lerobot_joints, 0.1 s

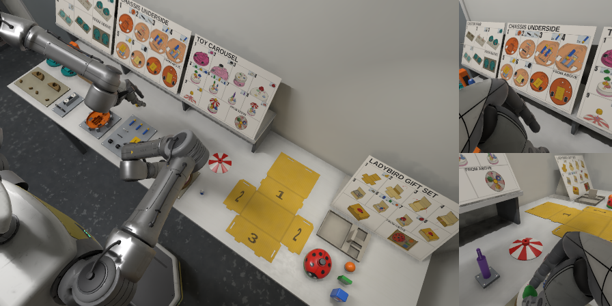R joints 90 8 -112 96 -130 91 16, 537 23 898, 51 25 -82, 43 -90 0, 5, tips 16 35 134, 17 64 135, 7 48 70, -11 46 62. L joints 111 62 -109 121 -121 73 -26, 603 201 1143, 38 -28 -88, -58 -82 0, 12, tips 15 -31 134, 16 -71 135, 7 -47 80, -11 -43 71. Torso joints 824. Base. Camera 201 -449 2015, 41 24 -88, 57 -82 4
{"right_j1.pos": 89.9, "right_j2.pos": 8.1, "right_j3.pos": -112.3, "right_j4.pos": 95.9, "right_j5.pos": -130.3, "right_j6.pos": 90.9, "right_j7.pos": 16.2, "right_grip.pos": 5, "right_thumb_x.pos": 16.0, "right_thumb_y.pos": 35.1, "right_thumb_z.pos": 134.4, "right_index_x.pos": 17.1, "right_index_y.pos": 64.4, "right_index_z.pos": 135.4, "right_middle_x.pos": 7.2, "right_middle_y.pos": 48.2, "right_middle_z.pos": 69.6, "right_ring_x.pos": -10.6, "right_ring_y.pos": 45.8, "right_ring_z.pos": 61.5, "left_j1.pos": 110.9, "left_j2.pos": 62.0, "left_j3.pos": -109.2, "left_j4.pos": 121.1, "left_j5.pos": -121.5, "left_j6.pos": 73.5, "left_j7.pos": -25.8, "left_grip.pos": 12, "left_thumb_x.pos": 15.3, "left_thumb_y.pos": -30.8, "left_thumb_z.pos": 134.4, "left_index_x.pos": 16.4, "left_index_y.pos": -70.9, "left_index_z.pos": 135.5, "left_middle_x.pos": 6.7, "left_middle_y.pos": -47.4, "left_middle_z.pos": 80.4, "left_ring_x.pos": -10.7, "left_ring_y.pos": -43.4, "left_ring_z.pos": 70.9, "t1.pos": 824.3, "forward.pos": 0.0, "left.pos": 0.0, "turn_left.pos": 0.0}

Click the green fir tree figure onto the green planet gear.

{"right_j1.pos": 89.5, "right_j2.pos": 7.7, "right_j3.pos": -112.5, "right_j4.pos": 95.3, "right_j5.pos": -130.6, "right_j6.pos": 90.6, "right_j7.pos": 16.1, "right_grip.pos": 0, "right_thumb_x.pos": 16.9, "right_thumb_y.pos": 42.2, "right_thumb_z.pos": 132.2, "right_index_x.pos": 18.1, "right_index_y.pos": 57.4, "right_index_z.pos": 133.4, "right_middle_x.pos": 7.2, "right_middle_y.pos": 48.2, "right_middle_z.pos": 69.4, "right_ring_x.pos": -10.6, "right_ring_y.pos": 45.8, "right_ring_z.pos": 61.5, "left_j1.pos": 110.9, "left_j2.pos": 62.0, "left_j3.pos": -109.2, "left_j4.pos": 121.1, "left_j5.pos": -121.5, "left_j6.pos": 73.5, "left_j7.pos": -25.8, "left_grip.pos": 12, "left_thumb_x.pos": 15.1, "left_thumb_y.pos": -30.7, "left_thumb_z.pos": 134.4, "left_index_x.pos": 15.7, "left_index_y.pos": -70.7, "left_index_z.pos": 135.4, "left_middle_x.pos": 6.6, "left_middle_y.pos": -47.5, "left_middle_z.pos": 80.6, "left_ring_x.pos": -10.7, "left_ring_y.pos": -43.9, "left_ring_z.pos": 71.1, "t1.pos": 824.3, "forward.pos": 0.0, "left.pos": -0.1, "turn_left.pos": 0.0}
